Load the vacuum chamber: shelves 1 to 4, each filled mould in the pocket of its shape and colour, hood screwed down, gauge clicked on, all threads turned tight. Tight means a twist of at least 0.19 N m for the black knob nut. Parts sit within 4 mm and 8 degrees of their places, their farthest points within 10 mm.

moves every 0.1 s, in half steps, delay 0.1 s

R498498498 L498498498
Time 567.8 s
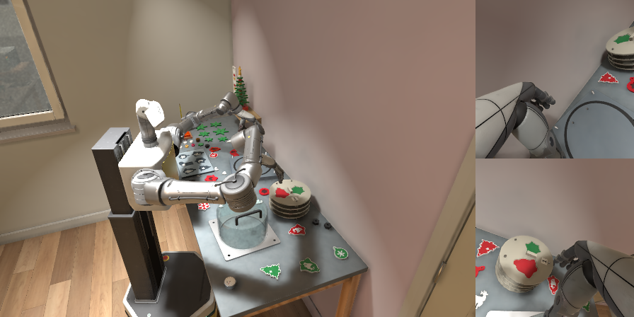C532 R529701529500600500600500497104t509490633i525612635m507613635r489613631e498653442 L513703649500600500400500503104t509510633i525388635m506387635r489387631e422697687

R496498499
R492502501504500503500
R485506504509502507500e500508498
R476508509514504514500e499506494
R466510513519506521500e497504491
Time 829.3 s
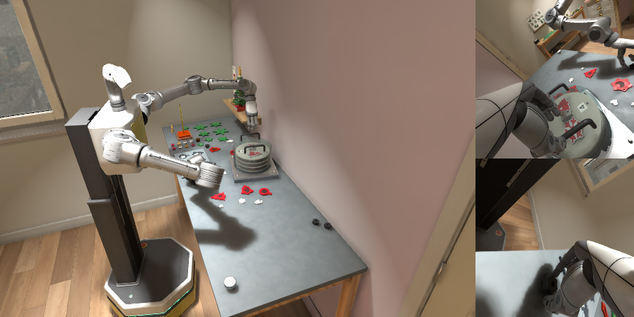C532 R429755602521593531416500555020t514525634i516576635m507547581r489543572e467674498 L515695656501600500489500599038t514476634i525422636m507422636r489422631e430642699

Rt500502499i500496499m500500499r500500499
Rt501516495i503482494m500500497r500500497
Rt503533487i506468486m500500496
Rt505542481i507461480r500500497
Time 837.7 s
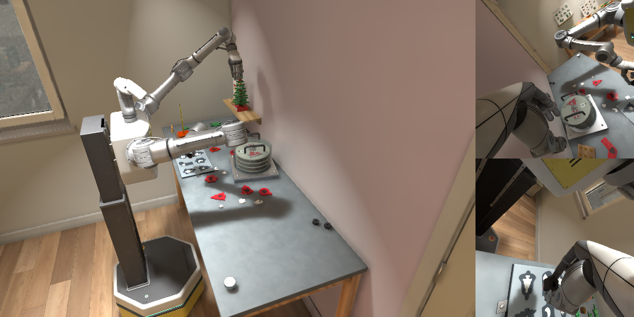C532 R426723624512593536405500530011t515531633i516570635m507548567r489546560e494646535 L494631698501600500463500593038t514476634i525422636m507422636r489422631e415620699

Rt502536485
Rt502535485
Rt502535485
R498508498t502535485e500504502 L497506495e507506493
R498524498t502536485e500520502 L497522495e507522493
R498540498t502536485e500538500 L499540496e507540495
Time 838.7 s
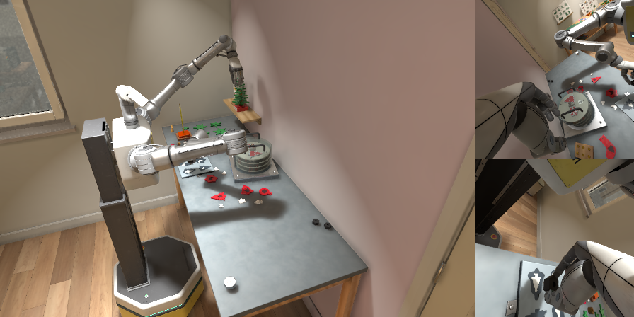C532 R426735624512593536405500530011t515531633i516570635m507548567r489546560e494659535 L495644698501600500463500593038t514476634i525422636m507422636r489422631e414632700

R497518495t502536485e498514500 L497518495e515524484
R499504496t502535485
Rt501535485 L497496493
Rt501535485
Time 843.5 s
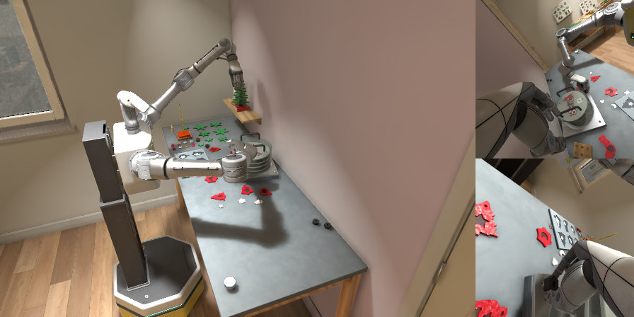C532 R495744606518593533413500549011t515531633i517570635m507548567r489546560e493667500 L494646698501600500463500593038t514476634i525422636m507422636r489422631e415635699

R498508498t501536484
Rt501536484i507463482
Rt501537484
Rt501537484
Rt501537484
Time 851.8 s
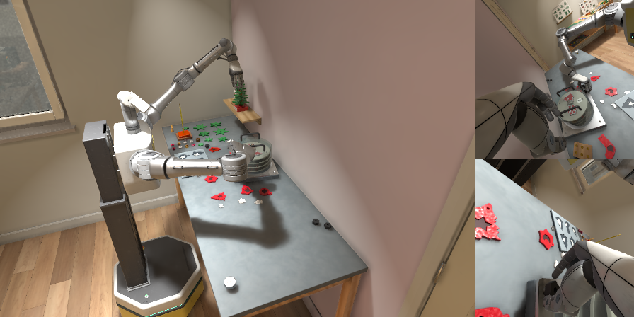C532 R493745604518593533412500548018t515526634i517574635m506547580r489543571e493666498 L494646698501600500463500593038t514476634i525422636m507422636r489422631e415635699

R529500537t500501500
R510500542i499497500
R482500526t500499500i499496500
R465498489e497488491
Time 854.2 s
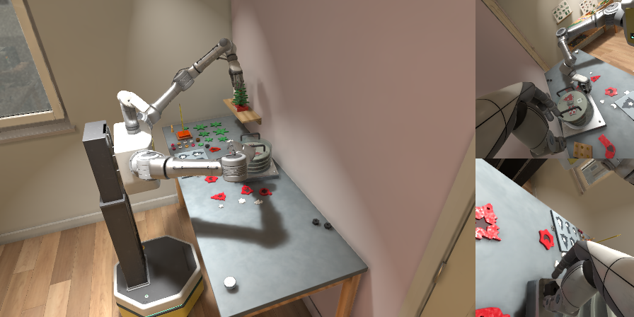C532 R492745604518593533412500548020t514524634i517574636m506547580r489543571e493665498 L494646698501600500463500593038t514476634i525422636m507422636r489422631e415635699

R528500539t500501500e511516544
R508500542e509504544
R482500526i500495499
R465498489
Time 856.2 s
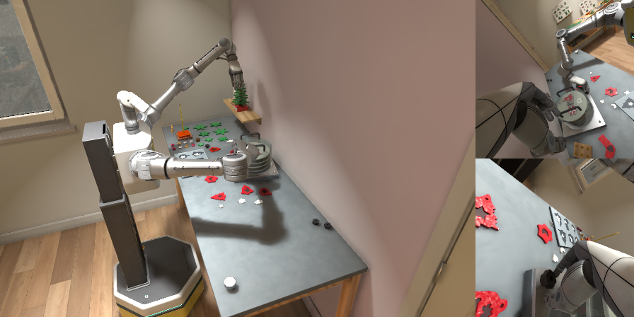C532 R496745610517593533412500548017t515528634i516575636m506547580r489543571e494666504 L495646699501600500463500593038t514476634i525422636m507422636r489422631e415635699

R468496461i500499500
R489498454
R514500472t501506499
R531500507t501506499
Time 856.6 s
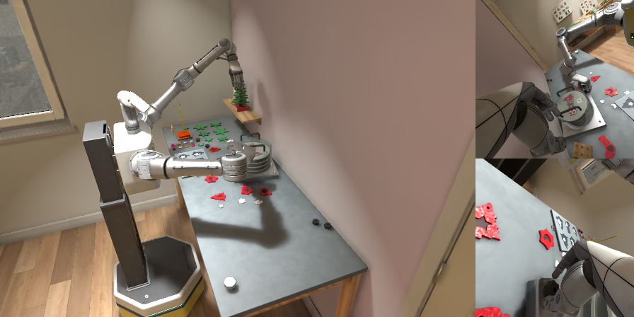C532 R492745604518593533412500548021t514523635i516574636m506547580r489543571e493665499 L494646698501600500463500593038t514476634i525422636m507422636r489422631e415635699

R527500536t500501500e510514540
R506500541i500496499e509504544
R484498526i500495499e504496525
R467498489e497492491
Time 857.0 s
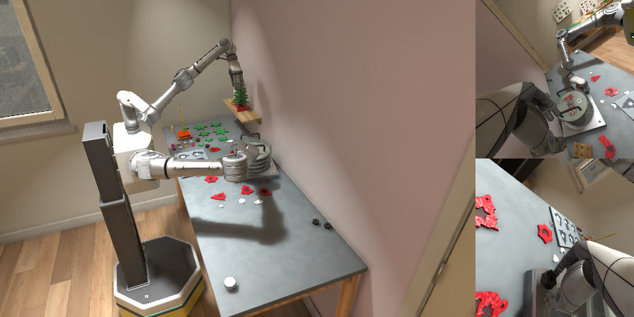C532 R496746610517593533412500548017t515527634i516575636m506547580r489543571e494667504 L495646699501600500463500593038t514476634i525422636m507422636r489422631e415635699

R467496463t500498500i500501500e493490469
R488496470t500498499i500503500e495500477
R509498493500498500500t501503499i500503500e502512502
R519500507500488500500e507522521
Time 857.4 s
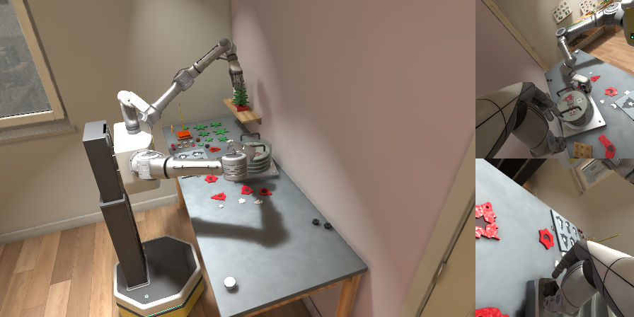C532 R492745606518593533412500548022t514523634i517575635m506547580r489543571e493665500 L494646698501600500463500593038t514476634i525422636m507422636r489422631e415635700

R509502505500474500500
R502500500500466500500
R501498496500466500500
R500496498500466500500
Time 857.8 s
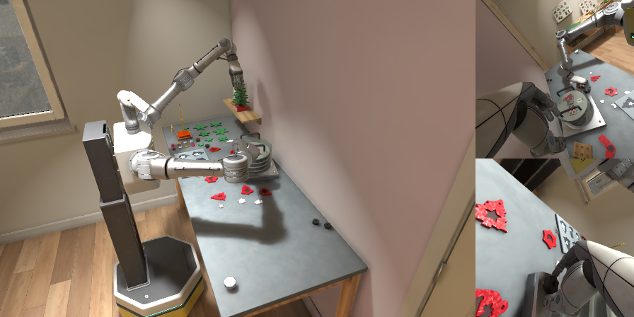C532 R495746607513593535406500534022t514524634i517577635m506547580r489543571e494670503 L495646698501600500463500593038t514476634i525422636m507422636r489422631e415635699

R500498498500466500500
R500500500500466500500
R502498498500468500500e504510537
R500498498500480500500
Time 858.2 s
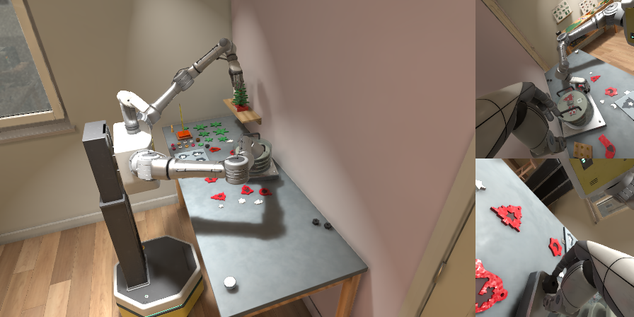C532 R495745607504592538401500510022t514524634i517577635m506547580r489543571e495674508 L494646698501600500463500593038t514476634i525422636m507422636r489422631e415635699

R500498498498492500500
hold
hold
hold
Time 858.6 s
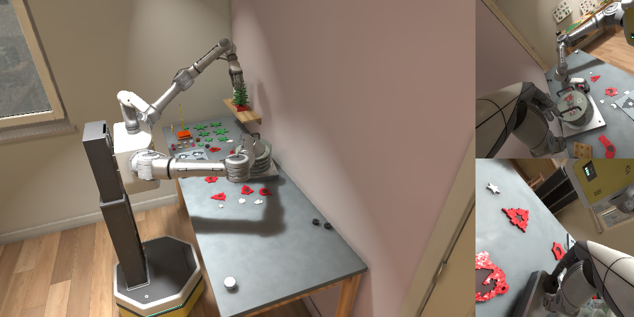C532 R495745607500593537400500501022t514524634i517577635m506547580r489543571e496674512 L494646698501600500463500593038t514476634i525422636m507422636r489422631e415635699

hold
R498496498t501503500i500497500
Rt501507500i500493500
Rt502509500i500490500
Rt500502500i500496499
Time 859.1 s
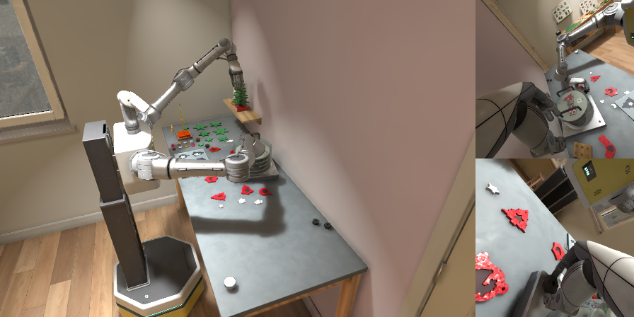C532 R495745607500593537400500501017t515528634i517575636m506547580r489543571e496674511 L494646698501600500463500593038t514476634i525422636m507422636r489422631e415635699

Rt501515495i502482494m500500498r500501498
Rt503531488i505467486m500500496r500500497
R498500498500502498500t505541481i508458479r500500497
R499500496500506498500t505539482m500500497r500500497
R498498498500500500500t505540481i501460479m500500497r500500497
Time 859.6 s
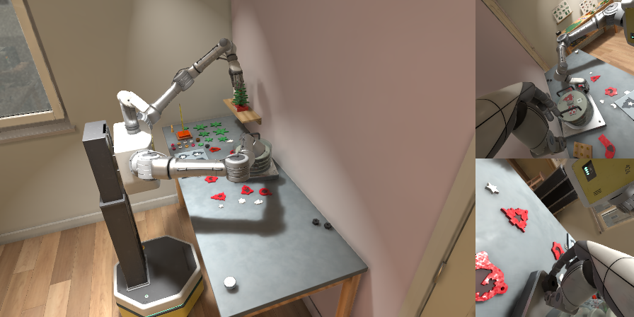C532 R495745607501593537400500502011t515531633i523571635m506547577r489543568e496674512 L494646699501600500463500593038t514476634i525422636m507422636r489422631e415635699

Rt505540481m500500497r500500497
Rt505540481m500500497r500501497
Rt505539481m500500497r500501497
Rt505539481m500500497r500501497
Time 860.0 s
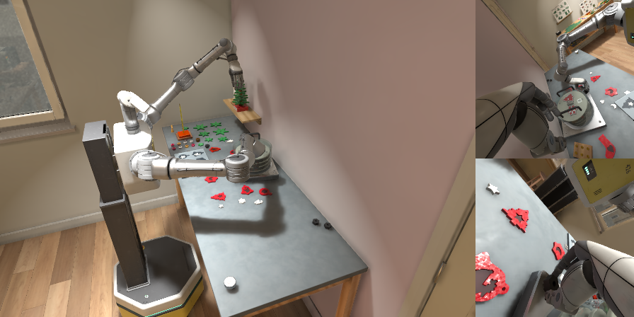C532 R495745606500593537400500501011t516532633i518571635m507547573r489544564e496674512 L495646698501600500463500593038t514476634i525422636m507422636r489422631e415635699

Rt504534485i505464484
Rt501515496i501484496m501500500r500500501
R498496500t500499500i500501500m500500502
hold
hold
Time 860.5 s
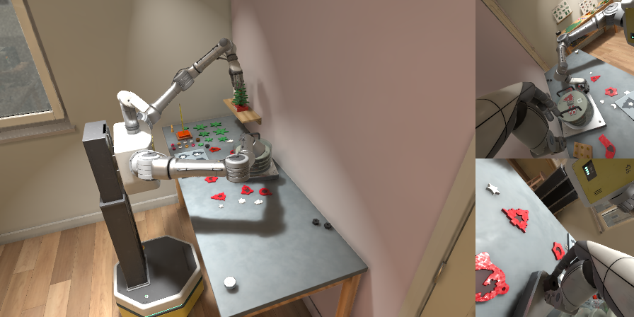C532 R495745606501593537400500501013t515531633i517573635m507547571r489545563e496674511 L495646698501600500463500593038t514476634i525422636m507422636r489422631e415635699

Rt500500499i500500499
Rt500499500i500501500
Rt499493500i500506500m500500502r500499502
Rt498490500i499509500m500500505r500499505
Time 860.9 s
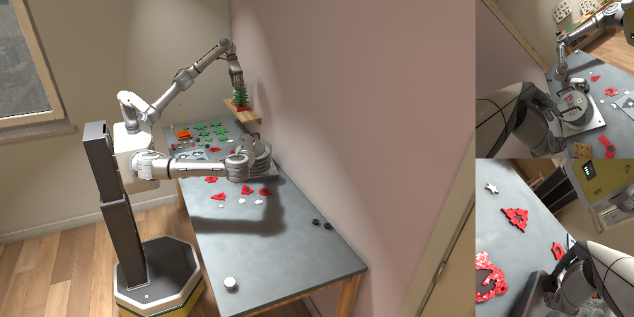C532 R495745607500593537400500502018t515528633i518576635m507547573r489544564e496674512 L494646698501600500463500593038t514476634i525422636m507422636r489422631e415635699

Rt499493500i499507500m500500506r500499506
Rt500497501i499502500m500500505r500500505
Ri499499500
Ri500498501m500500502r500500502
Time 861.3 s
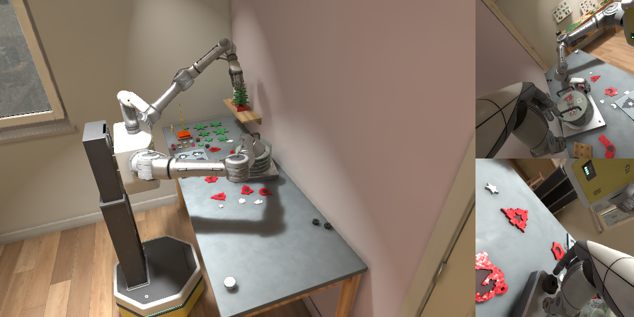C532 R495745607500593537400500502028t514521634i517582635m507547579r489544570e496674512 L494646698501600500463500593038t514476634i525422636m507422636r489422631e415635699

Ri500499500
Ri500499500
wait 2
R498484498
R498466498
R498434498e498470498
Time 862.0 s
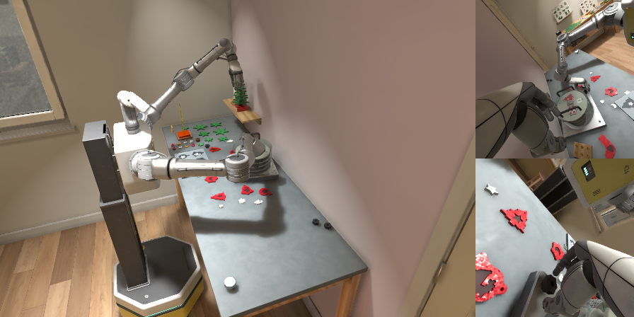C532 R495743607500593537400500502027t514521634i516581635m507547580r489543571e496673511 L495646698501600500463500593038t514476634i525422636m507422636r489422631e415635699

R497412495500502500500e497452495
R501408482498518500500e491444468
R505422464496540501500t500499500i500501500e485446441
R508456445493560503500e477454415
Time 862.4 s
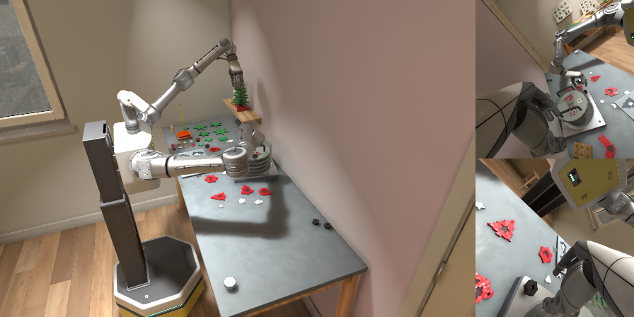C532 R495727605504593536401500510027t514521634i516581635m507547580r489543571e495664508 L494646699501600500463501593038t514476634i525422636m507422636r489422631e415635699

R512486433491572503500e470460408
R517506430491578505500t500499500i500501500e463460409
R521510430493578507500e462464419
R524512433493578507500e460464429
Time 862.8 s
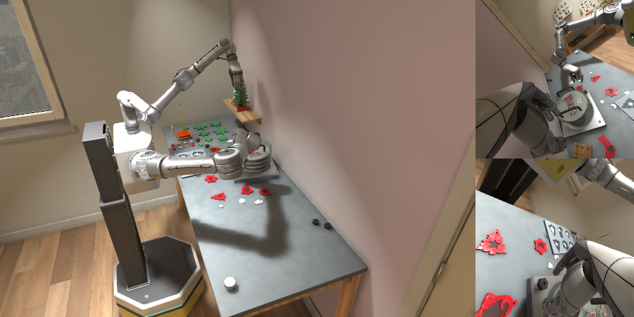C532 R499725591517595525418500558028t514520634i516582635m507547580r489543571e488654489 L494646698501600500463500593038t514476634i525422636m507422636r489422631e415635699

R526512435493578507500e460462441
R530512438495580507500e461460452
R534512436497580510500e464462460
R536514437498578510500
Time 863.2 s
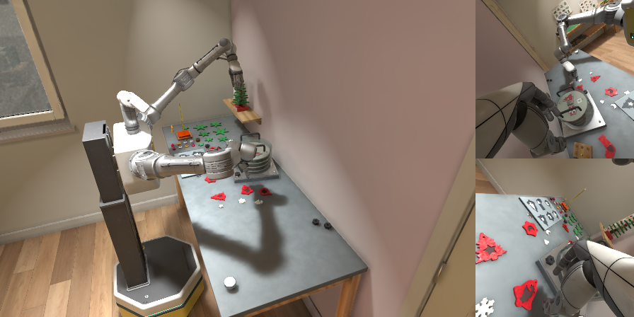C532 R506728576521598507468500595029t513519634i516582635m507547580r489543571e478644474 L494646698501600500463500593038t514476634i525422636m507422636r489422631e415635699

R540514437498578510500
R542514440498578510500
R548514441500580510500
R552514439503582509500
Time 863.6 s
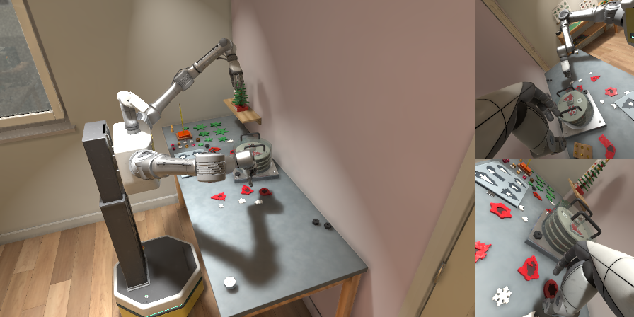C532 R515731563514599497522500598029t513519634i516582635m507547580r489543571e472646465 L494646698501600500463500593038t514476634i525422636m507422636r489422631e415635699

R554514437505582507500
R558514440505580507500
R559514442505580507500
R563514443507580505500
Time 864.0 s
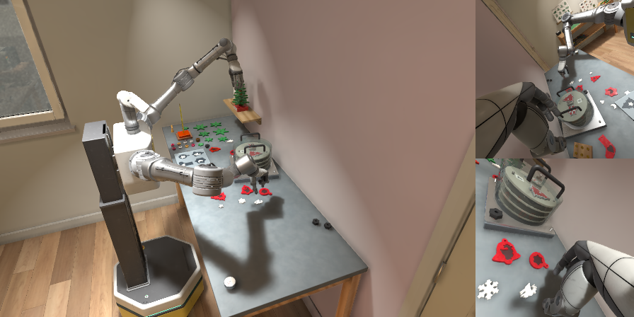C532 R526734551505600495571500571029t513519634i516582635m507547580r489543571e470653459 L494646698501600500463500593038t514476634i525422636m507422636r489422631e415635699

R566514441507582505500e510522503
R568514442508580503500e516514515
R570514442508580501500e521518519
R571514444508580501500e525524522
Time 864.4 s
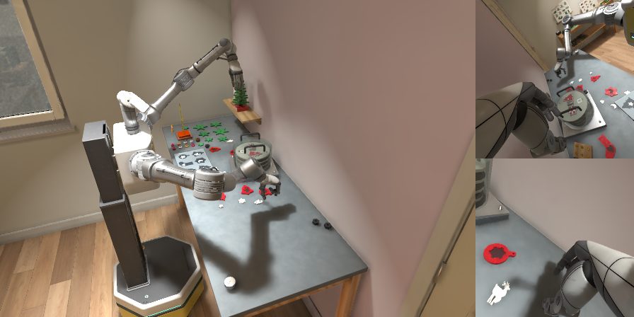C532 R539737540500600501598500522029t513519634i516582635m507547580r489543571e472657460 L495646698501600500463500593038t514476634i525422636m507422636r489422631e415635699

R573514444508582501500e530526529
R577514447508582499500e535524538
R579514449509580495500e539520548
R581514450507580495500
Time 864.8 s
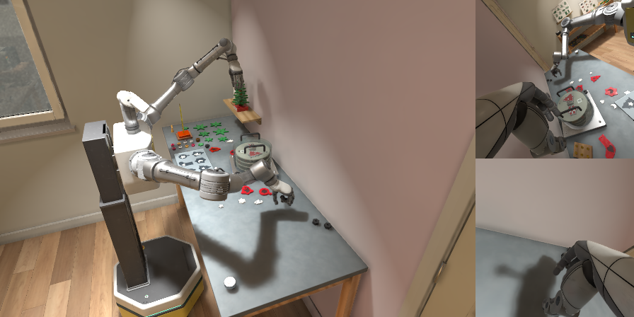C532 R555740529502600508594501467029t513519634i516582635m507547580r489543571e477661465 L495646698501600500463500593038t514476634i525422636m507422636r489422631e415635699

R582512452507580495500
R584514452505582493500
R586514454505582493500
R579514460503574492500
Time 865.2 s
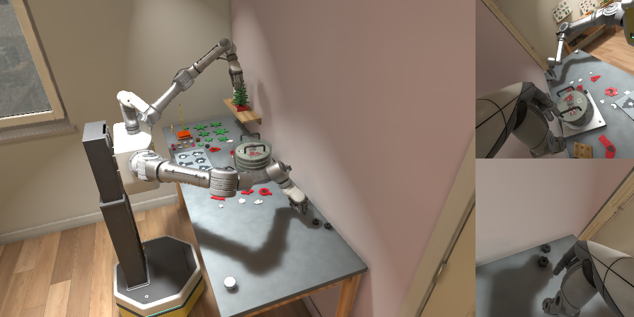C532 R573743519511599510562501422029t513519634i516582635m507547580r489543571e485667478 L495646698501600500463500593038t514476634i525422636m507422636r489422631e415635699

R570510466501566492500e542538593
R550506477501548494500
R530502488501532496500
R511502494
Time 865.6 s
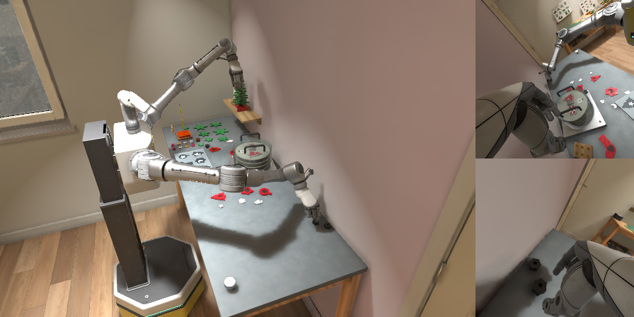C532 R584745514517598507533501406029t513519634i516582635m507547580r489543571e491671489 L495646698501600500463500593038t514476634i525422636m507422636r489422631e415635700

hold
hold
hold
hold
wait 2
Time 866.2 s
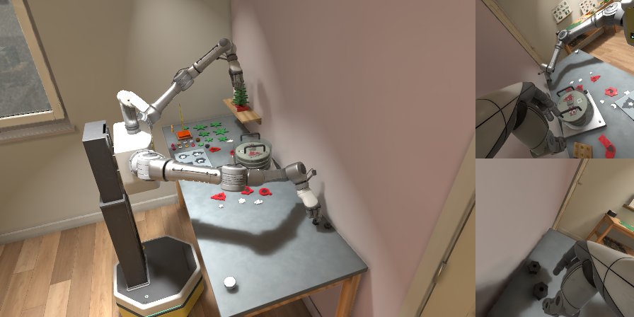C532 R585745513518598506529500404029t513519634i516582635m507547580r489543571e492673492 L495646698501600500463500593038t514476634i525422636m507422636r489422631e415635700

R498496502
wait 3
R504508501
R510518503
R512532504498502498500
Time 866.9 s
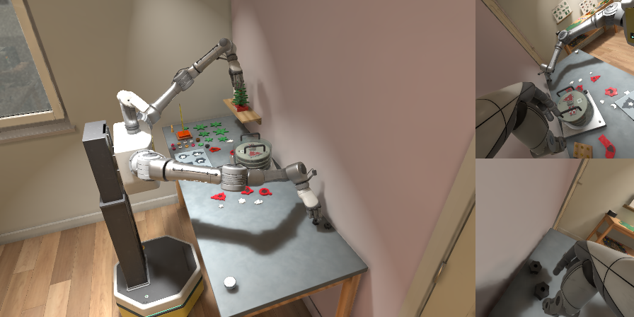C532 R587747514518598506529501404029t513519634i516582635m507547580r489543571e492675494 L494646698501600500463500593038t514476634i525422636m507422636r489422631e415635700

R508536503t501502500i500499500
R504536503t501505500i500495500
R500526500t502509500i500492500
R496514499t502510500i500490500
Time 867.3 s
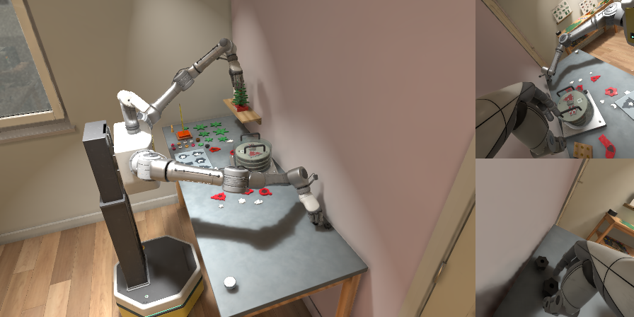C532 R588754514519598505528500404022t514524634i517578635m507547580r489543571e493680498 L495646698501600500463500593038t514476634i525422636m507422636r489422631e415635700

R496502499t502510500i500489500
Rt501509498i501490498m500500499r500500499
Rt502524492i504475491m500500497r500500497
Rt505539482i507462481m500500496
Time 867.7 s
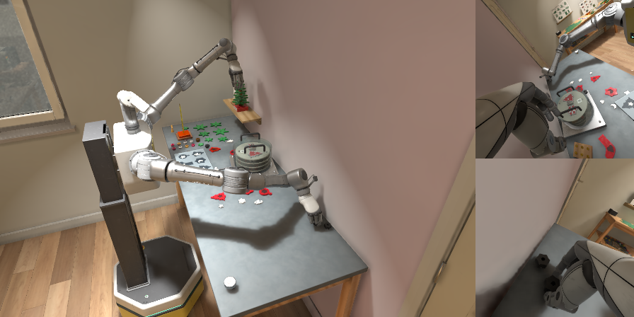C532 R588755514519598505528500404013t515530634i517572635m507547580r489543571e493680498 L494646698501600500463500593038t514476634i525422636m507422636r489422631e415635700

Rt505542480i507461480r500500497
Rt505543479i507460479m500500497r500500497
Rt505542480m500500497r500500497
Rt505541480i508459479m500500497r500500497
